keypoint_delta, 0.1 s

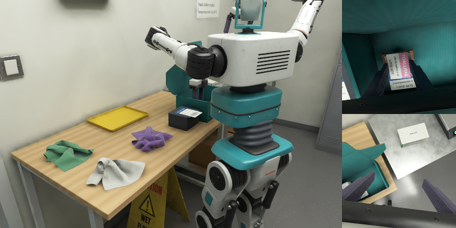R 369 136 1470, -12 94 33, 94 0 35, 128. L 147 490 1283, 0 100 0, 57 0 82, 54. Base. Camera 536, 0 38 92, 100 1 0

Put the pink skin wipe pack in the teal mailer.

R500500500 L500501500510500512492500486 B500500500
